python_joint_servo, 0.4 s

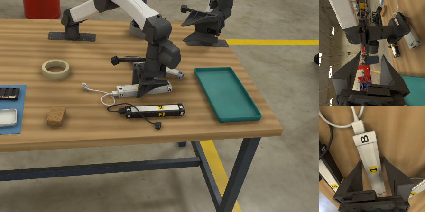R joints 38 55 49 78 93 -62, 452 -51 13, 1 -6 -100, -98 -18 0, 61. L joints 11 -23 145 -18 56 72, 373 110 211, 69 -69 -20, -1 26 -96, 57. Camera 1529 -187 815, -77 16 -62, 12 99 12
right.servo_j([0.668, 0.965, 0.849, 1.356, 1.623, -1.086])
right.gripper.move(0.061)
left.servo_j([0.185, -0.394, 2.523, -0.321, 0.984, 1.256])
left.gripper.move(0.057)

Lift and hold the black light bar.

right.servo_j([0.672, 0.832, 0.849, 1.370, 1.617, -1.055])
left.servo_j([0.197, -0.284, 2.364, -0.171, 1.016, 1.053])
left.gripper.move(0.068)
